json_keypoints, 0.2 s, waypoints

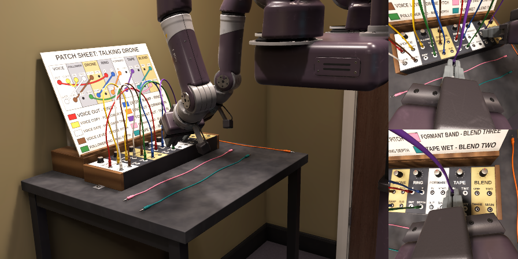R 532 -107 68, 64 11 -76, 18 -98 0, 6. L 435 76 104, 69 -37 -62, -46 -89 1, 6. Base. Camera -299 953 409, 58 -78 -24, -80 -59 -3
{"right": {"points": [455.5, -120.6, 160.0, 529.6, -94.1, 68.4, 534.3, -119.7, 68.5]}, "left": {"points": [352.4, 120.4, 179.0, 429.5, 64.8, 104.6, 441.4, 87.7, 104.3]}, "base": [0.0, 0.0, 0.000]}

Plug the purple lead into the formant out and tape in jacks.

{"right": {"points": [468.9, -118.6, 173.1, 528.3, -97.5, 70.5, 531.9, -117.1, 70.5]}, "left": {"points": [352.3, 120.4, 179.1, 430.8, 67.4, 104.7, 440.0, 85.2, 104.4]}, "base": [-0.1, 0.0, 0.000]}
